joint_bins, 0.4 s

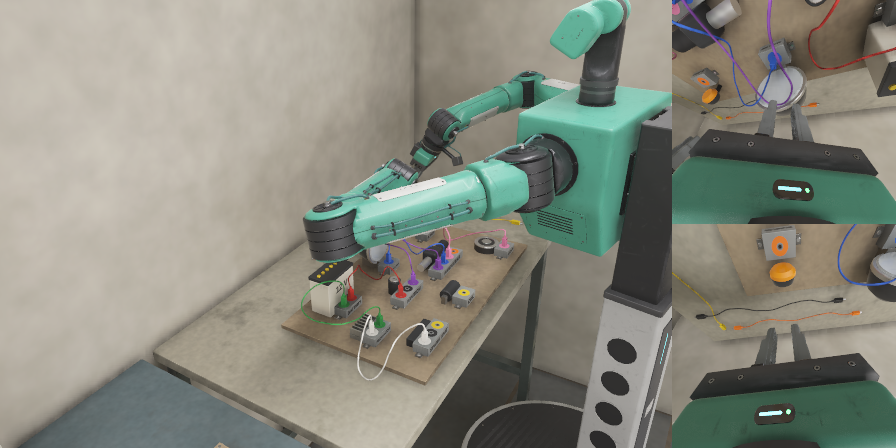R joints 87 29 -94 113 -120 77 -107, 581 -35 1040, 43 12 -90, -27 96 0, 22. L joints 79 63 -92 136 53 -67 57, 492 214 1014, 46 -18 -87, 37 93 0, 22. Torso joints 713. Base. Camera -430 1245 1740, 65 -61 -46, -70 -71 -6

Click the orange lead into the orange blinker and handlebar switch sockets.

128 128 128 128 128 128 128 51 128 127 128 128 128 127 128 51 128 132 127 120
